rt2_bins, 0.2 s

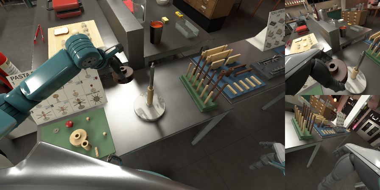R 329 -378 194, 8 15 -99, 87 -50 0, 96, tips 15 -12 123, 21 106 124, 4 106 125. L 463 207 353, 11 -47 -88, -84 -52 17, 81, tips 15 0 125, 21 -95 126, 4 -96 125. Base. Camera 89 20 768, 56 16 -81, 27 -96 0

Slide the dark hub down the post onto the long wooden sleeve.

0 128 128 128 128 128 128 0 128 128 128 128 128 128 128 128 128 147 104 150 133 122 132 80 128 128 128 128 128 128 128 129 128 128 128 128
